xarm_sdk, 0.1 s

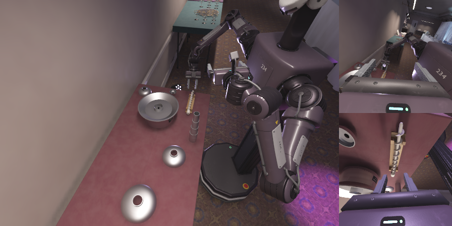R 321 -390 143, 11 53 -84, -99 15 -4, 46. L 315 34 604, -17 -97 -20, -98 15 11, 110. Base. Camera 591 591 984, -6 -66 -75, -99 11 -2
right.set_servo_cartesian([321.0, -390.2, 142.7, -177.4, 32.7, -97.0])
right.set_gripper_position(354)
left.set_servo_cartesian([314.5, 34.1, 603.6, 151.3, -76.6, -70.4])
left.set_gripper_position(850)
base.move(0.0, 0.0, 0.0)

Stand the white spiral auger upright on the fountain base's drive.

right.set_servo_cartesian([321.5, -388.2, 108.3, -184.0, 36.5, -106.7])
left.set_servo_cartesian([314.7, 34.0, 603.5, 151.2, -76.7, -70.3])
base.move(0.0, 0.2, 0.0)
